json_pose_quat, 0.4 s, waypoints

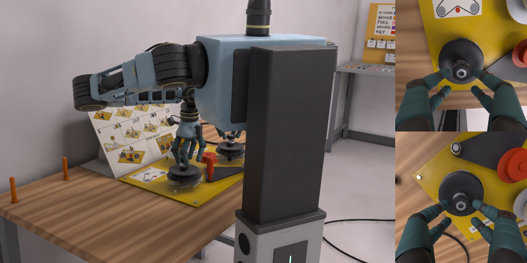R 454 -160 111, -1 0 -100, 6 100 0, 38, tips 18 -27 131, 19 27 131, -19 27 131, -19 -26 131. L 270 94 111, 1 0 -100, 43 -91 0, 38, tips 19 27 131, 19 -27 131, -19 -27 131, -19 27 131. Base. Camera -892 616 608, 86 -41 -30, -42 -91 2
{"right": {"position": [0.454, -0.160, 0.111], "rotation": [0.003, -0.031, -1.000, 0.000], "gripper": 0.038, "thumb": [0.018, -0.027, 0.131], "index": [0.019, 0.027, 0.131], "middle": [-0.019, 0.027, 0.131], "ring": [-0.019, -0.026, 0.131]}, "left": {"position": [0.270, 0.094, 0.111], "rotation": [0.000, -0.976, -0.218, -0.003], "gripper": 0.038, "thumb": [0.019, 0.027, 0.131], "index": [0.019, -0.027, 0.131], "middle": [-0.019, -0.027, 0.131], "ring": [-0.019, 0.027, 0.131]}, "base": [0.000, 0.000, 0.000]}

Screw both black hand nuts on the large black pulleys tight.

{"right": {"position": [0.446, -0.143, 0.111], "rotation": [0.001, 0.482, -0.876, 0.000], "middle": [-0.019, 0.026, 0.131]}, "left": {"position": [0.285, 0.083, 0.110], "rotation": [-0.001, -0.728, -0.685, -0.003], "ring": [-0.019, 0.026, 0.131]}}
